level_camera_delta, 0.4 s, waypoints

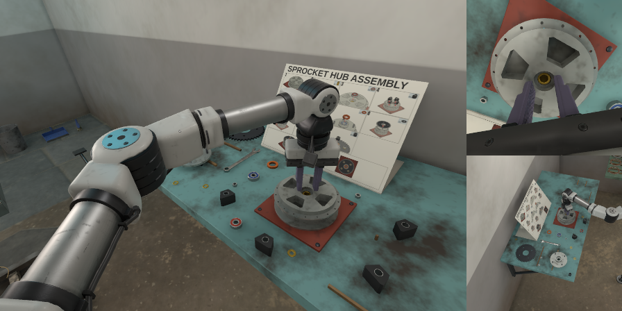R 147 419 481, -1 100 0, -100 -1 8, 28. Base. Camera 500, -5 55 83, 100 9 0

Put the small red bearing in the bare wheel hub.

R500466501500500500500 B500500500
